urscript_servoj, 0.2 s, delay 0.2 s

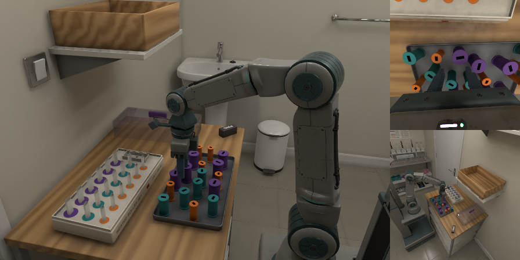R joints 5 4 -17 113 2 63 -26, 428 -142 913, 0 0 -100, 6 -100 0, 47. Torso joints 335. Base. Camera 234 599 1450, 18 -87 -46, -98 -21 1
servoj([0.0848, 0.0745, -0.2992, 1.9712, 0.0279, 1.0994, -0.4520])
rq_move(146)
set_torso([0.335])
set_base([0.000, 0.000, 0.0000])

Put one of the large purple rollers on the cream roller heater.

servoj([0.1602, 0.1207, -0.3344, 1.8955, 0.0472, 1.1316, -0.7196])
